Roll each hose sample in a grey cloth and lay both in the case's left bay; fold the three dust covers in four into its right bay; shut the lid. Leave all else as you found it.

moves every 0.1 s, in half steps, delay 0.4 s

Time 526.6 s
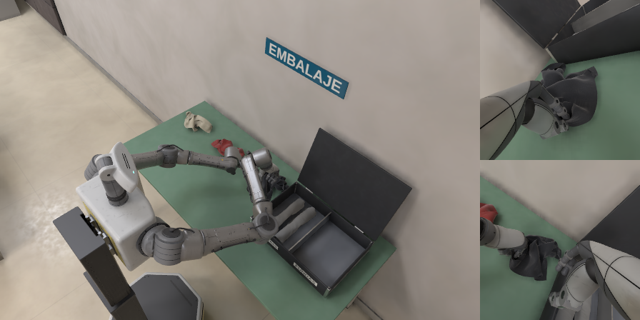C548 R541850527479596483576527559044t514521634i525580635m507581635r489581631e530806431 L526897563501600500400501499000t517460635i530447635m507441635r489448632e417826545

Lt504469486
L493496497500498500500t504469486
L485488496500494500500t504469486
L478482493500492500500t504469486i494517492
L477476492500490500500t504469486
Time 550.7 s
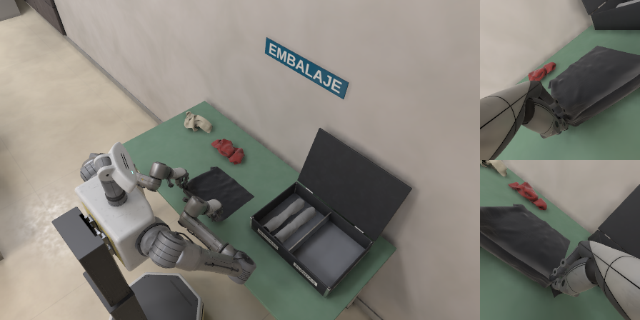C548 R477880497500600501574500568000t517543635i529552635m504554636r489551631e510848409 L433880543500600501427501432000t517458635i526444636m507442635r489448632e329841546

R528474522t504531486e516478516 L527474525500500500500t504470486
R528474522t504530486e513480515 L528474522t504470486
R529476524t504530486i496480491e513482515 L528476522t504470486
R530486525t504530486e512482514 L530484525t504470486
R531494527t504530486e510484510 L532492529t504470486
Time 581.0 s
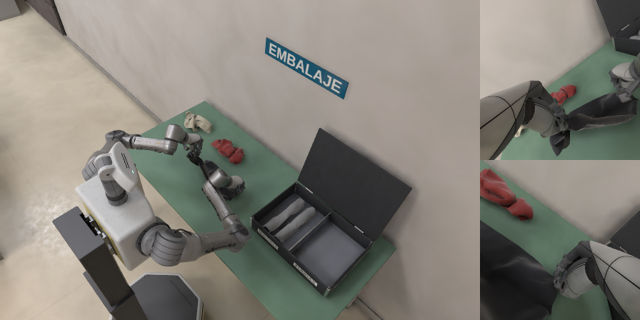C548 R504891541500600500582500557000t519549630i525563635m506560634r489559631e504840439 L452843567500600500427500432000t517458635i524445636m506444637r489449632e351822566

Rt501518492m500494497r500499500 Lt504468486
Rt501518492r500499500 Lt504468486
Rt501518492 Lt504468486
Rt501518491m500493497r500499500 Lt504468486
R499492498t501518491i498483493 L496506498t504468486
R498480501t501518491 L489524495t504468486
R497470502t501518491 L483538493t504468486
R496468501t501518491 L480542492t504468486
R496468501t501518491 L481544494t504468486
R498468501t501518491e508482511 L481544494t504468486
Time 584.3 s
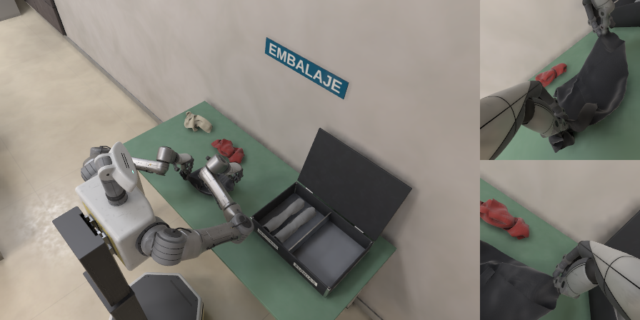C548 R501868544500600500582500557000t519549631i525562635m507559634r489556631e507831445 L438878564500600500427500432000t517458635i524444636m507443637r489446632e330836551

Rt501518491 L497498500m500500499
Rt501518491 L497498500i500501500m500501500
Rt501518491 Le500492507
Rt501518491
Rt501518491
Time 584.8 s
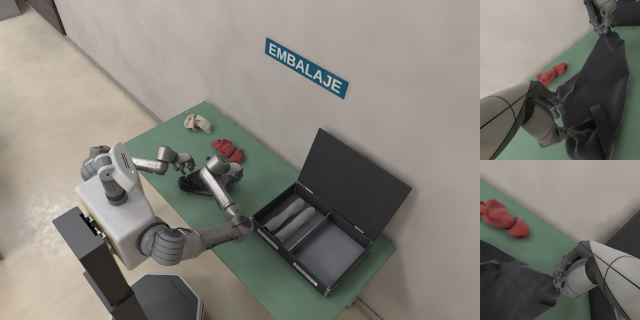C548 R501868544500600500582500557000t519549631i525562635m507559634r489556631e507831445 L437877565500600500427500432025t515470634i525428635m507429635r488429632e330836551

Rt501518491 L500496497
Rt501518491
Rt501518491
R499492498t501518491 L497496500500502500500t499503500i500496500m500496500r500496500
R493470500502500499500t501518491e504482512 L493488505500504497500t499507500i500493500m500493500r500492500
R488448504t501518491e505474518 L489482508500506497500t499508500i500492500m500491500r500491500
R486440505502500499500t501518491e502476523 L484480512502506496500m500494500
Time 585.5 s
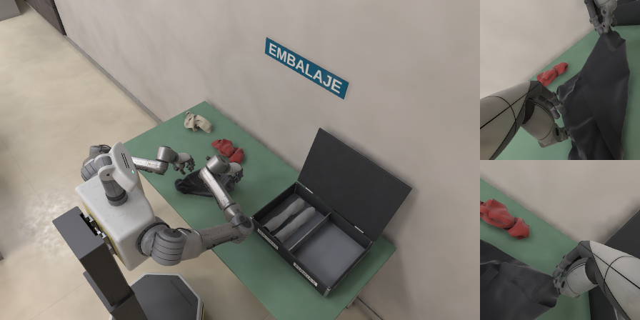C548 R501868544500600500582500557000t519549631i525562635m507559634r489556631e507832445 L437877565500600500427500432024t515470634i525429635m507429635r488429632e329835552

R485442506502500499500t501518491e499478523 L485480513502506496500
R485442506t501518491e497476524 L486478512502508496500
R486442505500500497500t501518491e497474524 L486480512502508496500
R486442505t501518491e498472526 L486480512503506498500
R486442505502500499500t501518491e497472524 L485480510503506498500
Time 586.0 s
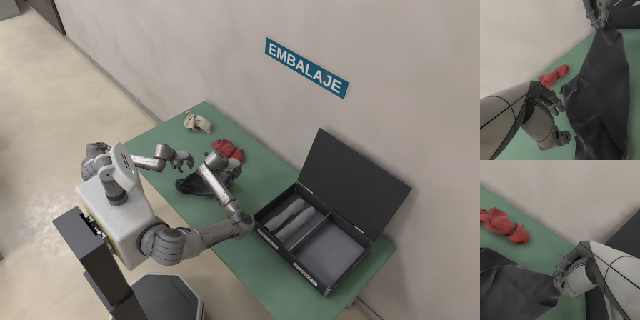C548 R498857546501600501582499557000t519549631i525562635m507559634r489556631e508826449 L434874567502600501424503435041t514478634i525421635m507420635r488420632e324829553

R486440505503500498500t501518491e497472524 L485480510502508496500
R486442505t501518491 L486478512502508496500
R486442505502500499500t501518491 L486478512502506496500
R486440505500500497500t501518491e506450523 L485478513502506496500
R487438502502500496500t501518491e512440521 L486480512502506496500
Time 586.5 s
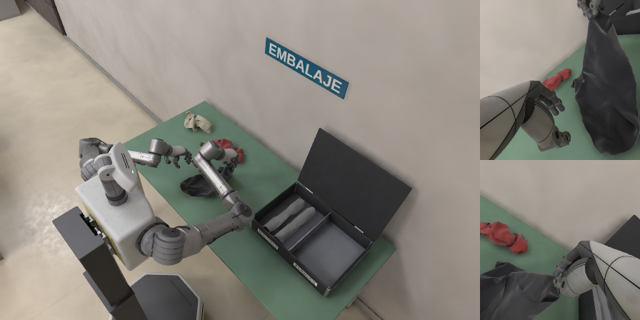C548 R495842548503600502582496557000t519549631i525562635m507559634r489556631e507819455 L430869571505600503420506440041t514478634i525421635m507420635r488420632e317822554

R487436502t501518491e505448521 L486480512502508496500
R487438502503500498500t501518491 L485480510502508496500
R486438500502500496500t501518491e497460520 L485480510502506496500
R486436500502500496500t501518491e505438518 L486478512502506496500
R487436502502500496500t501518491e512422514 L485478513502506496500
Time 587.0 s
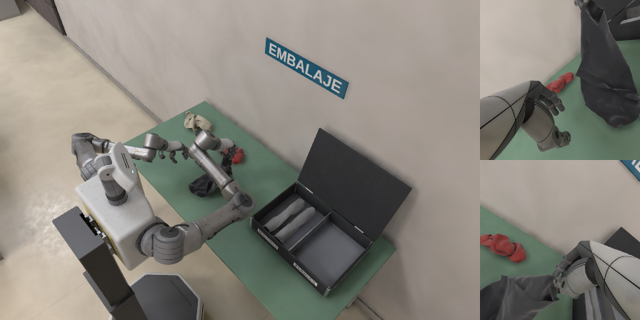C548 R491826550505600504582493557000t519549631i525562635m507559634r489556631e509807461 L427863576510599505416511446041t514478634i525421635m507420635r488420632e311814554

R487436502502500496500t501518491e513410511 L486478512503508498500
R486436500503500498500t501518491e510408507 L486480512503508498500
R486436500503500498500t501518491e506406505 L486480512502506496500
R486436500502500496500t501518491e502408503 L485480510502506496500
R486434500502500496500t501518491e497404500 L485478510502508496500
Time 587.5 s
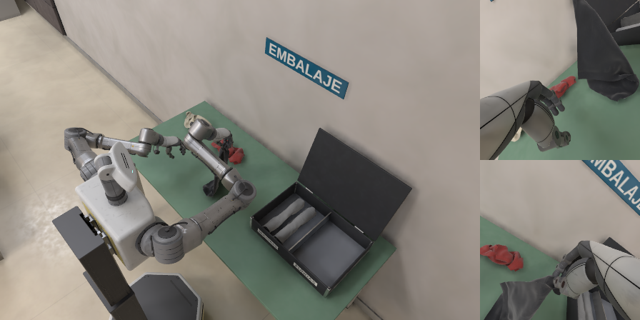C548 R487809551509599506582489557000t519549631i525562635m507559634r489556631e510790465 L423858580513599506413514452041t514478634i525421635m507420635r488420632e306804554

R486436500503500498500t501518491e493406497 L485480513502508496500
R486436500503500498500t501518491e486408498 L485478513502506496500
R488442501503500498500t501518491e485418496 L487480509502506496500
R493468497t501518491e490456497 L494490502
R498490497502500499500t501518491
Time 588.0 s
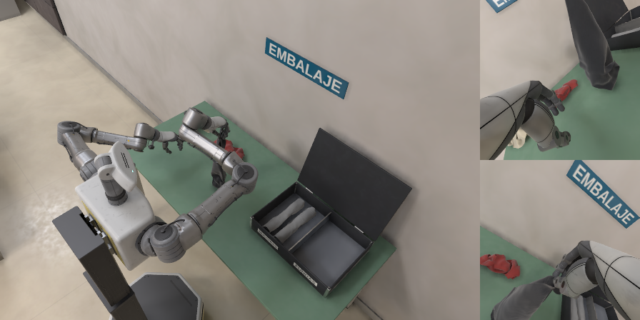C548 R484792553513599508581485556000t519549631i525562635m507559634r489556631e511764465 L419853584517598507411518459041t514478634i525421635m507420635r488420632e302794553

Rt501518491
Rt501518491
Rt501518491
R498496494t501518491 L498496497
Rt501518491
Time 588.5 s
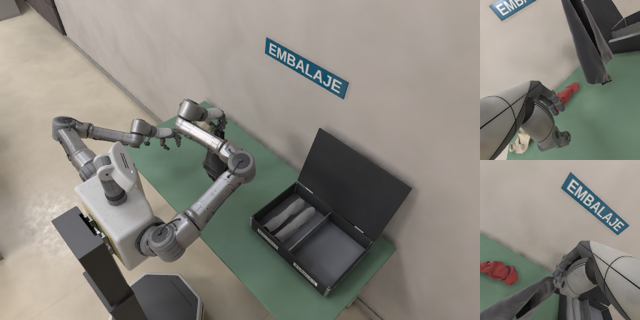C548 R481783553514598510581482556000t519549631i525562635m507559634r489556631e509752464 L417850586519598507410521462041t514478634i525421635m507420635r488420632e300789553

Rt501518491
R499498496t501518491
Rt501518491
Rt501518491
Rt501518491
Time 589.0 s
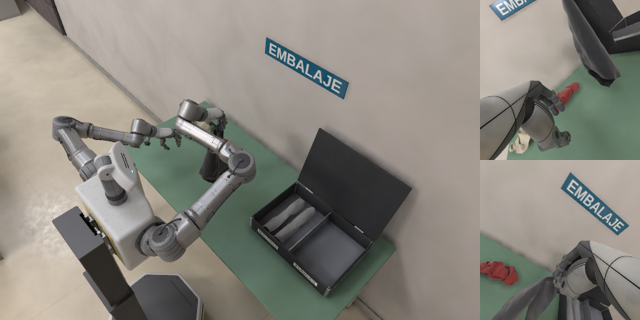C548 R481783553514598510581482556000t519549631i525562635m507559634r489556631e509752464 L417850586519598507410521462041t514478634i525421635m507420635r488420632e300789553

Rt501518491
Rt501518491
Rt501518491
Rt501518491
Rt501518491
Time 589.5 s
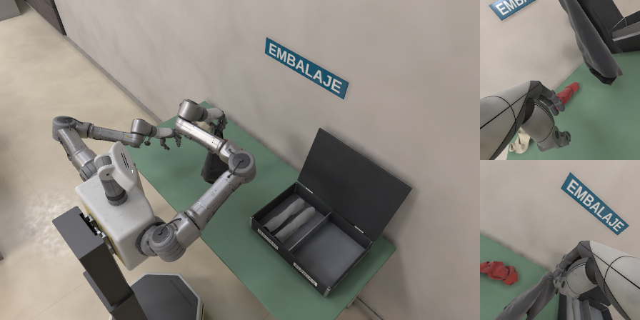C548 R481783553514598510581482556000t519549631i525562635m507559634r489556631e509752464 L417850586519598507410521462041t514478634i525421635m507420635r488420632e300789553

Rt501518491
Rt501518491
Rt501518491
Rt501518491
Rt501518491
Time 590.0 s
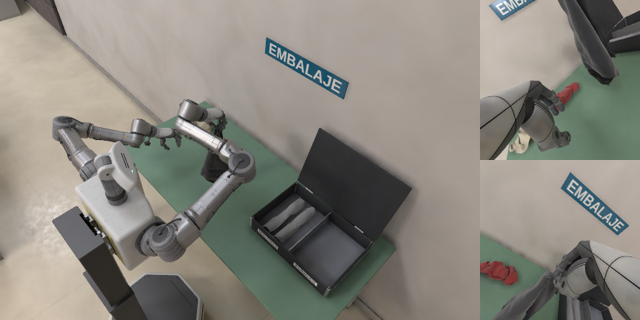C548 R481783553514598510581482556000t519549631i525562635m507559634r489556631e509752464 L417850586519598507410521462041t514478634i525421635m507420635r488420632e300789553

Rt501518491
Rt501518491
Rt501518491
Rt501518491
Rt501518491
